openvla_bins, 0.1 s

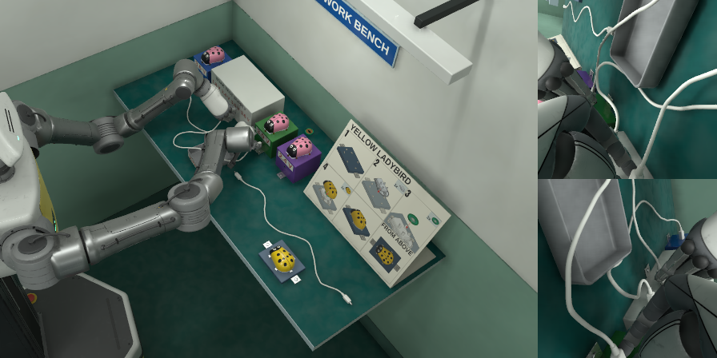R -43 -119 2110, 56 24 79, -57 -58 58, 0, tips 17 39 134, 17 61 135, 7 49 67, -11 47 60. L -137 -226 2183, 40 9 91, -56 -77 32, 0, tips 17 -39 134, 18 -62 136, 7 -49 67, -11 -46 60. Base. Camera 1661, 6 -60 -80

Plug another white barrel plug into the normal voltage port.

130 127 129 128 128 128 0 128 131 127 129 126 127 128 128 128 128 128 128 129 127 130 128 128 128 0 128 125 126 128 130 126 128 128 128 128 128 128 128 128 128
